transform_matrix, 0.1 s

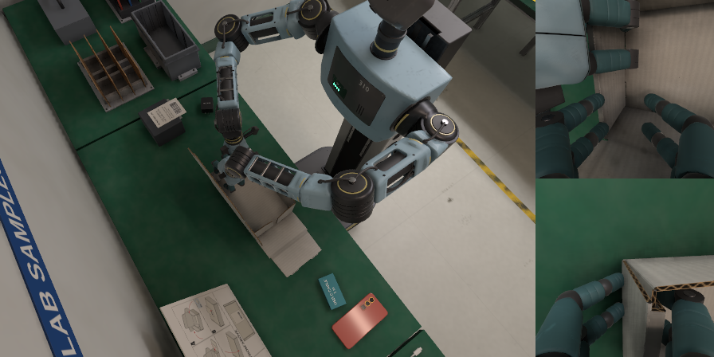R 421 -121 17, 0 17 -99, -7 98 17, 4, tips 19 -7 128, 19 14 128, -19 14 128, -19 -7 127. L 497 -78 81, 8 -36 -93, -3 93 -36, 42, tips 19 28 131, 19 -30 131, -19 -26 131, -19 28 131. Base. Camera 663 366 1102, -24 -32 -91, -83 56 2
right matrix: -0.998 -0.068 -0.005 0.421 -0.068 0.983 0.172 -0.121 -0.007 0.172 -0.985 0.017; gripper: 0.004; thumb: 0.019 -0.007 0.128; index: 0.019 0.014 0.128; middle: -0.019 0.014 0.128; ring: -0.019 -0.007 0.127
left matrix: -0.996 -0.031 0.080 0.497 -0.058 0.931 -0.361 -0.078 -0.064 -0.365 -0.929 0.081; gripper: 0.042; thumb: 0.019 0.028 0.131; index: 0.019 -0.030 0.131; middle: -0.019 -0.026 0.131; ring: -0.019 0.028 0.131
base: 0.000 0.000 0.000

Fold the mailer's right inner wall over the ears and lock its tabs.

right matrix: -0.998 -0.065 -0.020 0.421 -0.068 0.962 0.264 -0.120 0.002 0.265 -0.964 0.011; gripper: 0.000; thumb: 0.019 0.000 0.125; index: 0.019 0.002 0.124; middle: -0.019 0.004 0.125; ring: -0.019 0.004 0.123
left matrix: -0.996 -0.030 0.085 0.497 -0.047 0.977 -0.207 -0.076 -0.077 -0.211 -0.975 0.071; gripper: 0.027; thumb: 0.019 0.028 0.132; index: 0.019 -0.007 0.126; middle: -0.019 -0.027 0.132
